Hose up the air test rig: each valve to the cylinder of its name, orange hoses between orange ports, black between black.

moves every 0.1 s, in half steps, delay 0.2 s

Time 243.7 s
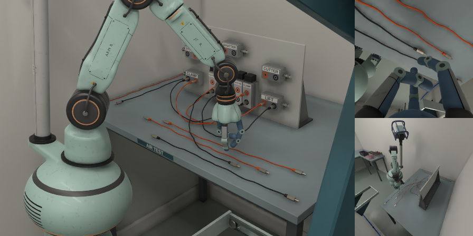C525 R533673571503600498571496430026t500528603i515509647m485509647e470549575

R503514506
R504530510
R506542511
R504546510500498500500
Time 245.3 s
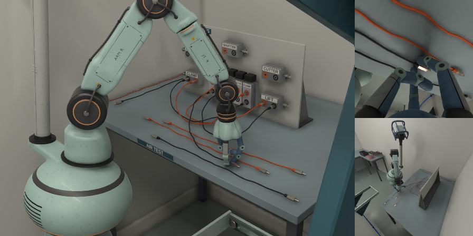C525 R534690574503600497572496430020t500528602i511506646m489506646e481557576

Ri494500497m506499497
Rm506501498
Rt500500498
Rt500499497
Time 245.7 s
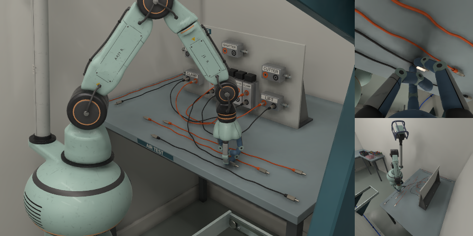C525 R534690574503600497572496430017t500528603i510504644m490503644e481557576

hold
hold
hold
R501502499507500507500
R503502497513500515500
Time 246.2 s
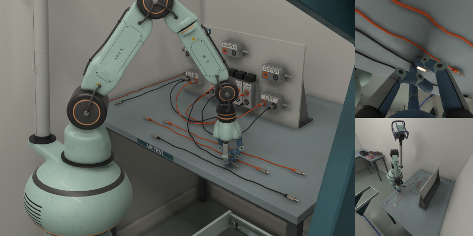C525 R534690574503600497572496430017t500527600i510504644m490504644e481557576

R504502496516500518500
R503502497516500515500
R501500499510500507500
R500498500
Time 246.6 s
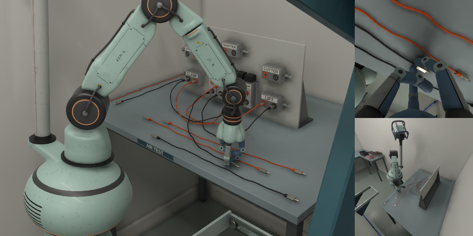C525 R534690574492599508571512431017t500527600i510504644m490504644e486560573

R500490500
R500480500
R500470500t500500499
R500464500
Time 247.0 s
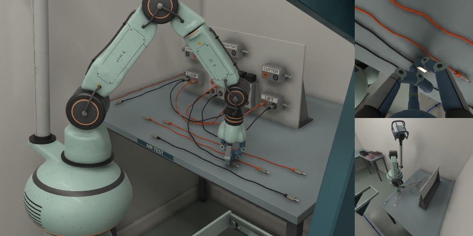C525 R534688574491599510571514431016t500527600i509504644m491504644e485559573

R500462500t500501500
R500464500t500500501
R500478500t500501502
Rt500500502
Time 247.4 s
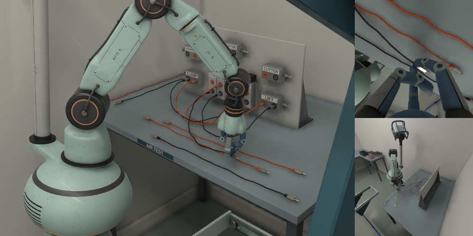C525 R534680574491599510571513431016t500528599i509504644m491504644e480555573

R500500500500500503500
hold
R500500500500500500500
R499496501
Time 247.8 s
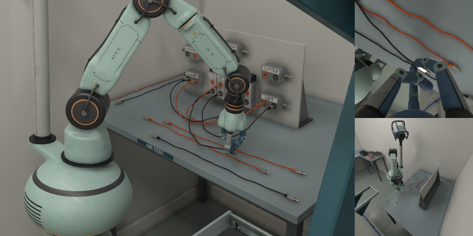C525 R534679574490599510571514431016t500528601i509504644m491504644e480555573

R495478511499492499500
R489458523499480499500
R487446531497472497500
R491440536497468497500
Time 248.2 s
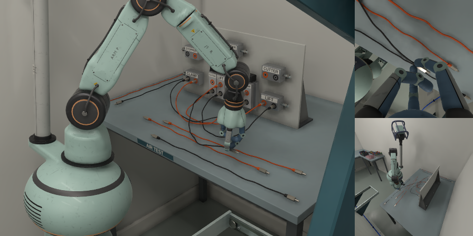C525 R533674576490599509576513436016t500528601i509504644m491504644e476553574

R497442538497466497500
R499446538498466496500
R502450535498466496500
R505454535498466496500
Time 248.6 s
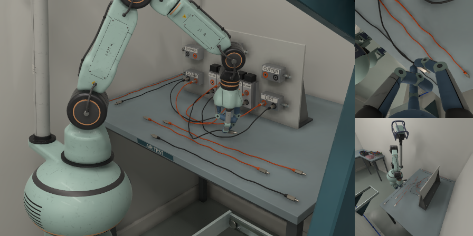C525 R532661584492600504590509457016t500528601i509505644m491504644e467548577

R508456535498466496500
R511458535500464497500
R514460535500464497500
R515464534498466496500
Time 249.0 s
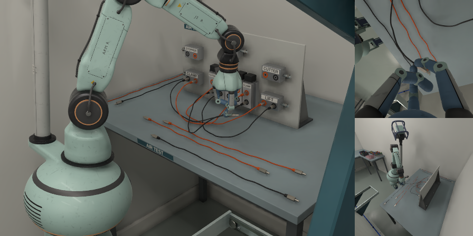C525 R534651592495600501598506483016t500528601i509505644m491504644e462547578

R516466535500466494500
R521466536501466496500
R523468536501466496500
R526472536501464496500
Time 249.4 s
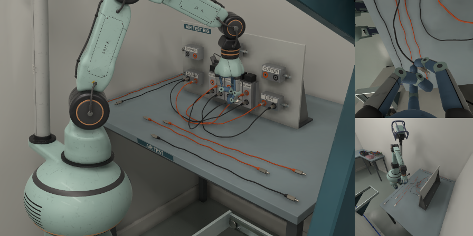C525 R537643599498600500600502509016t500528601i509505644m491504644e461546580

R531474537501464496500
R533476537501466496500
R538480539501466496500
R542484540503466494500
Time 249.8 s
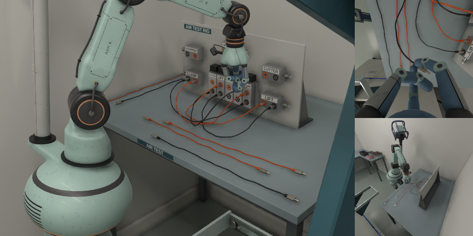C525 R544637608501600500593499536016t500528601i509505644m491504644e465548582

R548490543504466496500
R552494544503466497500
R559504545501466496500
R562512548503470494500
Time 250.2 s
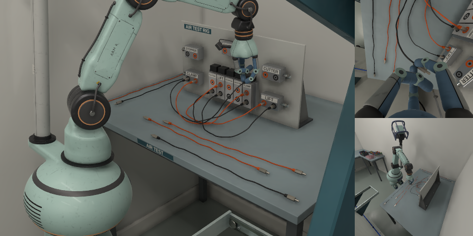C525 R554634617503600503581496559016t500528601i509505644m491504644e473553586

R558518547503482497500
R550522540501494499500
R539524532
R530524526
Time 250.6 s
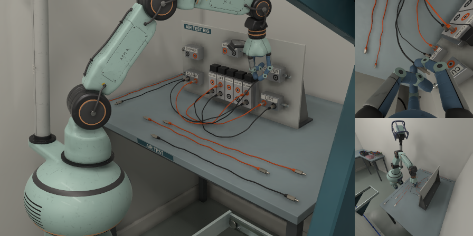C525 R567638627504600504571494570016t500528601i509505644m491504644e485564592

R522520518
R514514511
R506508506
hold
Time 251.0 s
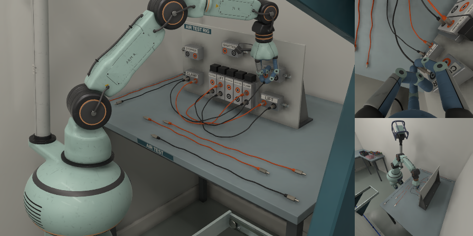C525 R572642632505600505571493570016t500528601i509505644m491504644e490570594

R500500500
hold
R503498500500498500500t500500501
R506492503493494507500
R510490504488490513500
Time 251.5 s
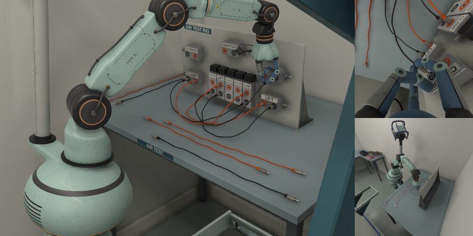C525 R572643632505600505571493570016t500528601i509505644m491504644e490570595

R511498505492492509500t500500498
R509502503
R506504500
R507506501
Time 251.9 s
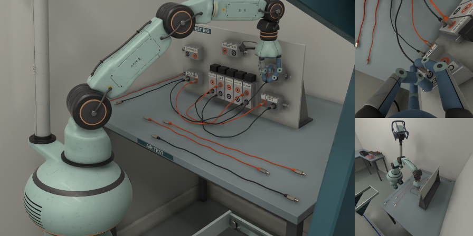C525 R574642633499600499567501574016t500528601i509505644m491504644e496578597

R509506503
R509506503
R506504503
R506502503
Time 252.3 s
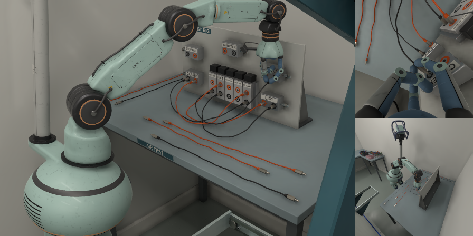C525 R576643633499600499567501574016t500528600i509505644m491504644e498580598

R504498504501500499500
R504496504504500496500
R502494504510500490500
R500494503515500487500
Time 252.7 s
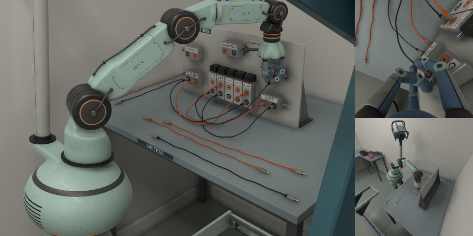C525 R577643634500600500567500574016t500528600i510503644m491503644e498581598

R500492500518500484500
R500494500517500483500
R500492500515500484500
R500492503515500487500t500500501
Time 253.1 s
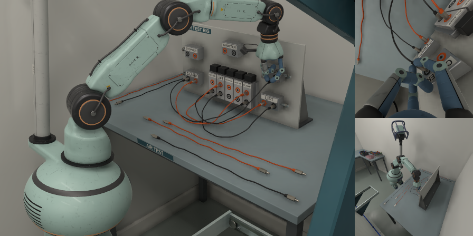C525 R577642634510599511566486573015t500528600i510502643m491502644e490570593

R501496501511500491500
Rt500500502
hold
hold
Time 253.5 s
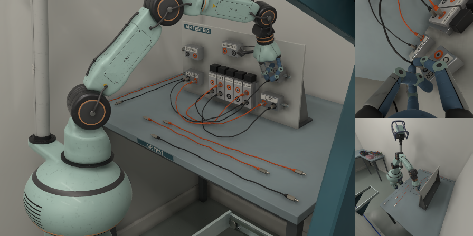C525 R577641634517597519565474572015t500528601i510501643m491501643e486565591

Rt500500498
R502498504501500499500
R503500506507500493500
R504502504512500487500
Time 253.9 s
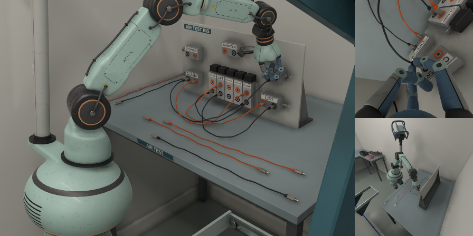C525 R577641634517597519565474571015t500528600i510501643m491501643e486565591

R504500504515500487500
R503500506515498487500
R507500507512500487500
R510500510510500490500
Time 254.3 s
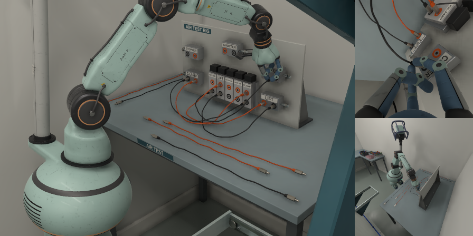C525 R577641634526592529562461569016t500528600i510500643m491499643e482561588

R512498511507500493500
R512498511504500496500
hold
Rt500500499i495508500m504508501
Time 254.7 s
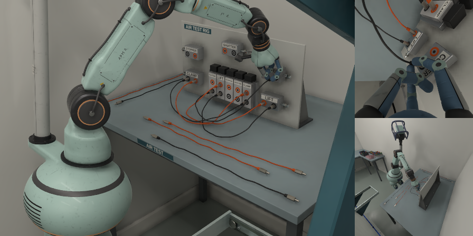C525 R578641635530590533560455567016t500528600i510497642m491496642e481560588

Rm504509501
Ri495509501
Rt500500501
R504500504
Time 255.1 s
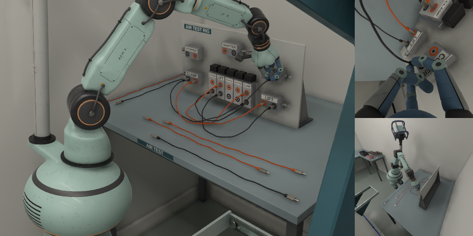C525 R578641636530589533560455567017t500528599i511497642m491496641e481560588

R500502500499500501500
R496502496497500503500t500500502i494502498
R493502496497500503500i493499497
R493502493497500503500i492496496m504505500
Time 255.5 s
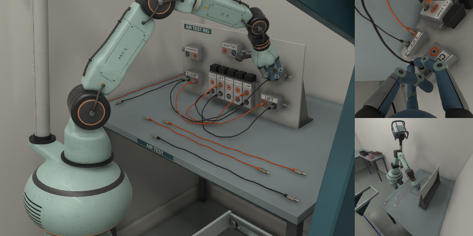C525 R577641635529590532560457567016t500528601i511504644m491499642e481559588

R491502492497500503500t500500498i492495495
R494500494i493495496m505500498
Ri495497497
R499500499
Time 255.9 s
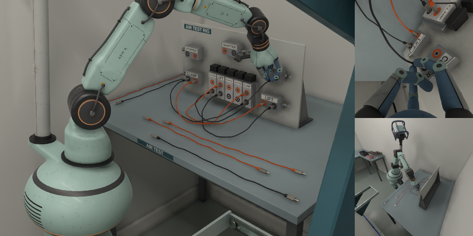C525 R576641634528591531561459568014t500528600i508502643m491504644e480559587

Rt500500501i498499499m504498498
Ri507507505m492506503
Ri509508505
Rt500500502i509509505
Ri505504502
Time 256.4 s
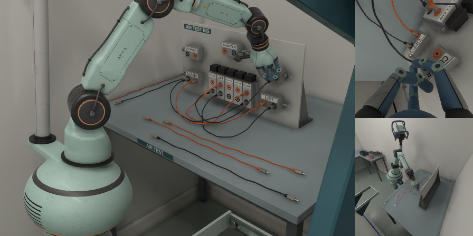C525 R576641633527591531561459568016t500528600i508503644m490505644e480559587

hold
Rt500500498
hold
hold
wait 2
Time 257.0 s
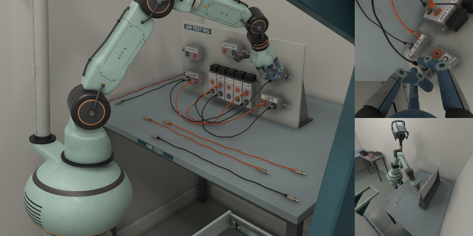C525 R576641633527591531561459568026t500528600i515509647m485509646e480559587

R496504499501504499500
R491508495503508497500t500500501
R490508493503508497500t500500502
R491508495503508497500
R494506497
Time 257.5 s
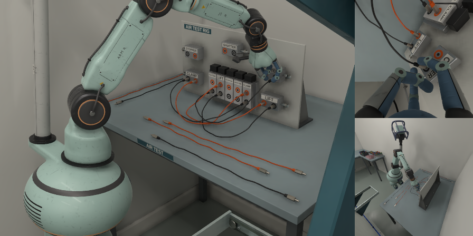C525 R575643633530590531563457565026t500528600i515509647m485509646e478557587

Rt500500501
hold
hold
Ri492495499m507496500
Ri486492493m513493494
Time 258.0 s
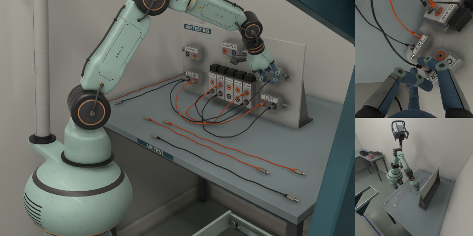C525 R574643632531590531564456563026t500528602i515509647m485509646e477556587

Ri486492492m513492493
Ri488493492m514492491
Ri489495493m514492491
Rm514493491
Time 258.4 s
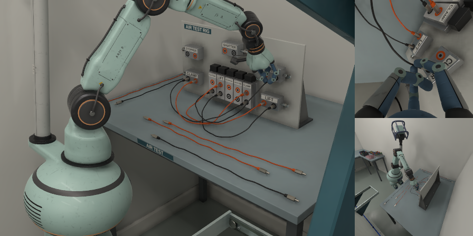C525 R574643632532590531564456563014t500528603i507503644m492504644e477556587

Rt500500498m514494491
Rt500500497m515495491
Rm515496490
Rm516496491
Rm516497490
Rt500500501
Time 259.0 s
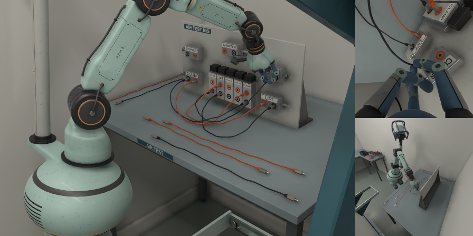C525 R574643632532590531564456563013t500528600i507502643m493503644e477557587

Rm516498490
R503498500t500500502
R509496505t500500502
R513496510
R513500512t500500498i484497491
R514502514m515502492
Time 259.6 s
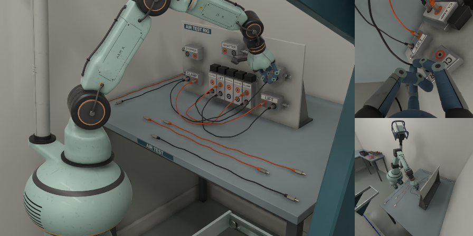C525 R575643633531590531564456563012t500528602i508499642m493501642e479558587

R517500517i485501492m515503493
R519500518i486503493m515506494
R522500521i487505495m514508496
R523502522t500500501i484506494m516508494
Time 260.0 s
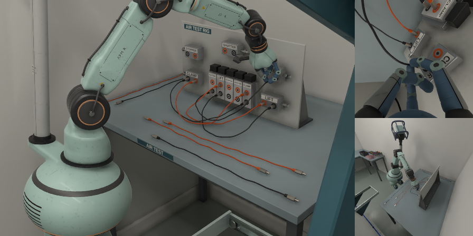C525 R577643634531590530564457563016t500528600i507493639m493494640e481559588

R525502523
R520504519
R515504517
hold
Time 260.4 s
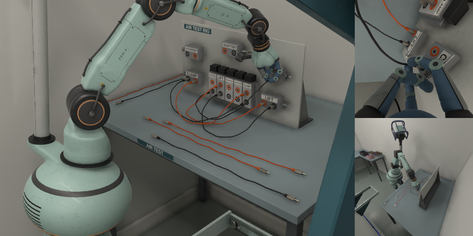C525 R579642636531590530565457563021t500528600i507488637m493489637e482561589

hold
hold
R503504506
R494504497
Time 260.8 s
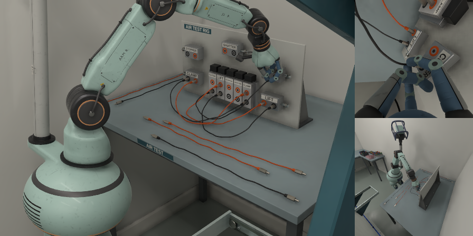C525 R579642636531590530565457563021t500528601i507487637m493489637e482561589

R490504493
R488504492
R490502493t500500501m518504492
R493502493i485501492m519501490
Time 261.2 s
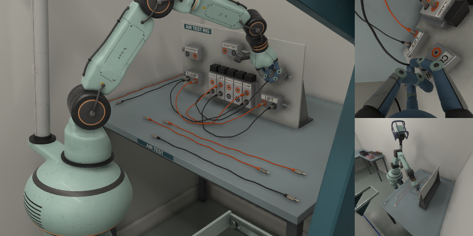C525 R577643634531590531564456563013t500528601i506497641m492498641e480558588

R496500496t500500501i486501493m517501491
R496500499t500500501
Rt500500498m516499491
hold
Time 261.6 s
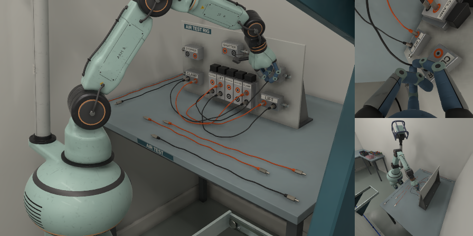C525 R576643633532590531564456563012t500528602i507501642m493503643e479558587

Rt500499498i507506504m497503500
Ri508507504m493504499
hold
Rt500500501i505504502m492504500
Rm495503503
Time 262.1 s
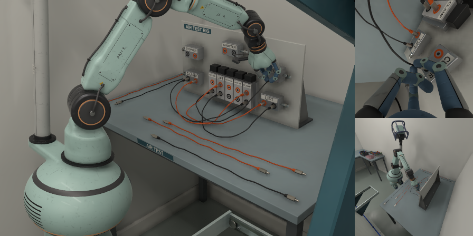C525 R575643633531590531564456563019t500527600i511506645m489505642e478557587

Rt500501501m499502503
Rt500501502m502500502
Rm502500502
hold
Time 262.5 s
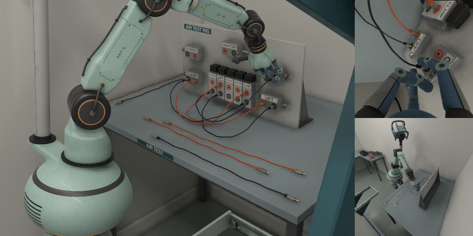C525 R575643633531590531564456563026t500528601i514509646m484509645e479557587

hold
R497486497
R493470493
R486458489
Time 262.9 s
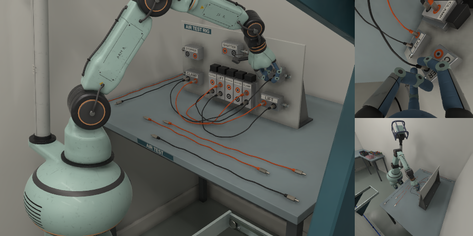C525 R575642633531590531564456563026t500529602i514509646m485509646e478557587

R477452486
R457452484500498500500
R435456485499494501500
R416470492496484504500
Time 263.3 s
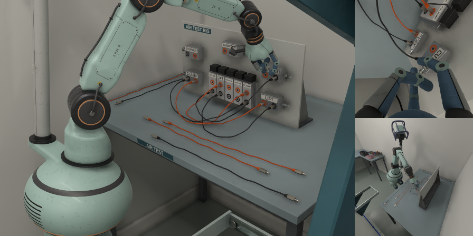C525 R570632630532590531564456563026t500529602i514509646m485509646e471552584

R408484501494474506500
R410496508493468507500
R413504513492466506500
R417508517492466506500
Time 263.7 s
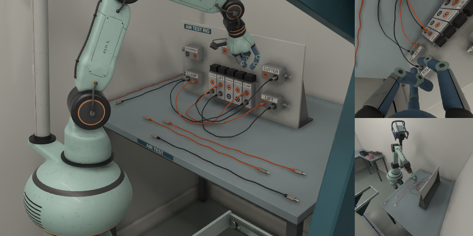C525 R550628630524592532553460575026t500529602i514509646m485509646e457545581

R421510519492466506500
R428512520492466506500
R433512521492466506500
R434514523492466503500
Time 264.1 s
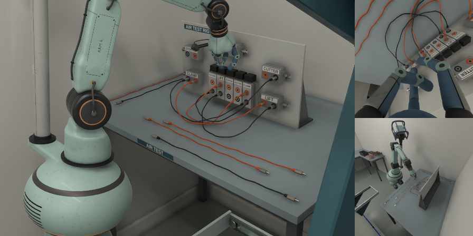C525 R532630633512594531533467588026t500529602i514509646m485509646e450543579

R434516526492464503500
R437516525492464503500
R440516525490466502500
R440518525492468500500
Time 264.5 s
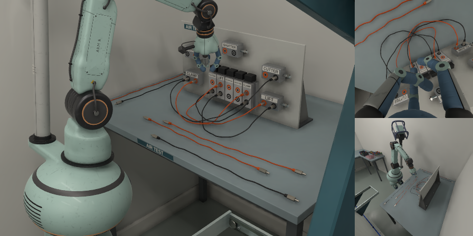C525 R517633638503596527509473596026t500528602i514509646m485509646e447542579

R438520527492468500500
R438520530492466500500
R440522528492466500500
R438524530492466500500
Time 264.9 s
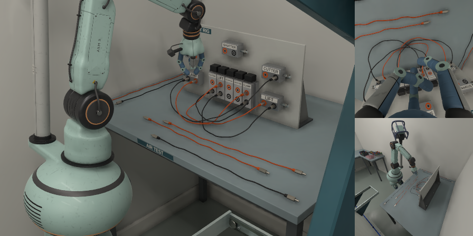C525 R503637644497598520484480597026t500529602i514509646m485509646e445542580

R438526533493466499500
R436530533491466497500
R436534533491466497500
R436540535493466496500
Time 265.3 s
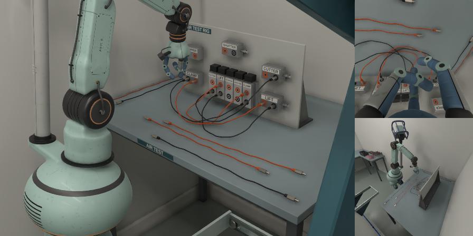C525 R489643651495599512459487590026t500529602i514509646m485509646e445542582

R434546537493468496500
R434552534494470497500
R440558534494472497500
R450560527497478497500
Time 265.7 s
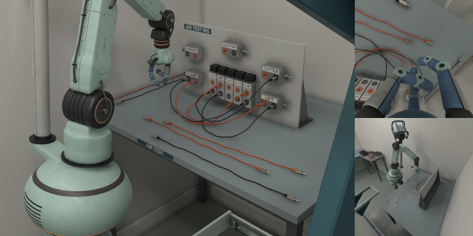C525 R475654658496600505437494578026t500529602i514509646m485509646e446544589

R461560521499486499500
R476554513500494500500
R487548507500498500500
R493538504
